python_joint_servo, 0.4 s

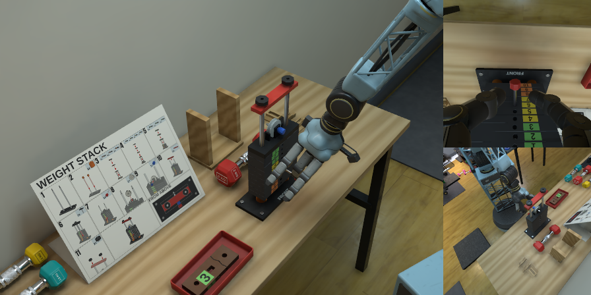R joints 6 24 20 132 -21 7 -78, 607 133 159, 30 15 -94, -34 94 4, 34, tips 0 -29 176, 30 125 157, 0 28 178, -30 124 158. Torso joints 530. Camera -249 825 1186, 67 -35 -66, -49 -87 -4
arm.servo_j([0.104, 0.411, 0.341, 2.295, -0.364, 0.129, -1.366])
arm.gripper.move(0.034)
arm.move_thumb(0.000, -0.029, 0.176)
arm.move_index(0.030, 0.125, 0.157)
arm.move_middle(0.000, 0.028, 0.178)
arm.move_ring(-0.030, 0.124, 0.158)
torso.move(0.530)

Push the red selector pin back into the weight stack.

arm.servo_j([0.097, 0.428, 0.324, 2.295, -0.383, 0.105, -1.373])
arm.move_thumb(0.000, -0.030, 0.176)
arm.move_middle(0.000, 0.027, 0.178)
